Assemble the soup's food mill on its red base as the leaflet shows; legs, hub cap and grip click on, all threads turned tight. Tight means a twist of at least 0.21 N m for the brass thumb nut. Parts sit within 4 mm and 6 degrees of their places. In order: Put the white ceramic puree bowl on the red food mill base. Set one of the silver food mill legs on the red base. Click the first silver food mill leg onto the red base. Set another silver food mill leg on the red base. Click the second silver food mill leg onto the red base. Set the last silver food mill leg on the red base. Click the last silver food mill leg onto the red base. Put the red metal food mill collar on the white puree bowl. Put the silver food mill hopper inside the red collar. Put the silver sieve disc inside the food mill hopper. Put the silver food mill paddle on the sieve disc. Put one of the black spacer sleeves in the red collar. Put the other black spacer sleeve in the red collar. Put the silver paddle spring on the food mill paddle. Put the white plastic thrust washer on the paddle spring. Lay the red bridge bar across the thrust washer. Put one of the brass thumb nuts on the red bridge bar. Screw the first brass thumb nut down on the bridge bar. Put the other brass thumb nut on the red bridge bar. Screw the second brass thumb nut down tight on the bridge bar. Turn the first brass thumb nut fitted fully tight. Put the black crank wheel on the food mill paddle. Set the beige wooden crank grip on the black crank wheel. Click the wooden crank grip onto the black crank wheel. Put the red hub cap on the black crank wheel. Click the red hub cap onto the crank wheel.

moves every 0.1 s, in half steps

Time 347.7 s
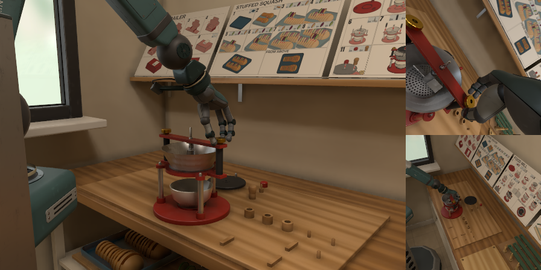C510 R510540456521597488561497579034t515522624i524571626m506571625e428434397

R496500505488478488500
R497500503489480491500
R497500501492488494500
hold
R500500500
R500500500500500500500t500505500i500494500m500495500
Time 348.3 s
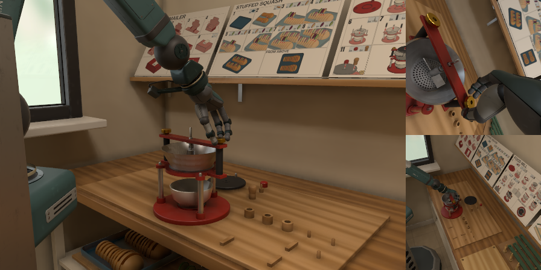C510 R510540456528595484551500586034t515522624i524571626m506571625e428434397

hold
Ri500494500m500495500
Rt500499500i500494500m500495500
Ri500494500m500495500
Ri500493500m500495500
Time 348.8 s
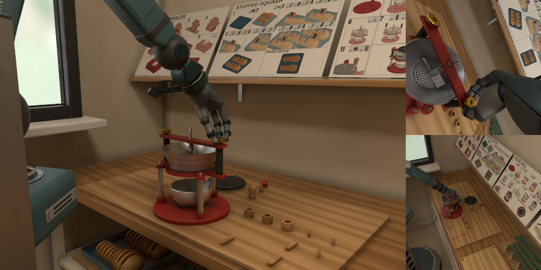C510 R510540456528594484551500586024t515524625i524563626m506564626e428434397

Ri499493500m500497500
Rt500503499i499497499m500499499
Rt501516496i498492497m500493497
Rt503528491i497487494m499487494
Rt504534487i497482492m499484492
Rt503533487
Ri497481492m499484492
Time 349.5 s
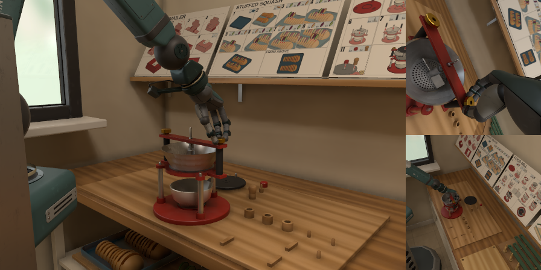C510 R510540456528595484551499586019t516527624i524561626m506561625e428434397

hold
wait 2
R501500498501502503500
R503500499505512509500
R505500498509522515500
R506500496510526517500
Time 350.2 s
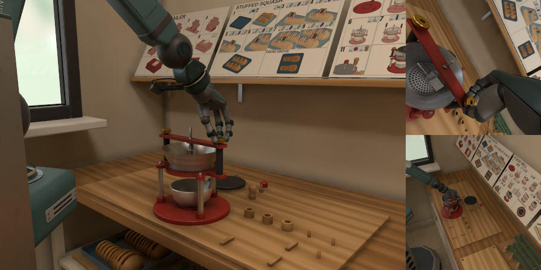C510 R510540456519597486560499580018t515528624i525560626m504561625e429434397

R508498497511526515500t502525492i497484494m501487495
R506498496512526514500t502522493i497486495m501489495
R507500494514526512500t503524492i497486495m501488495
R507500494514528512500t505528490i496485494m500486494
R505500493514528512500t506531488i496484493m500485493
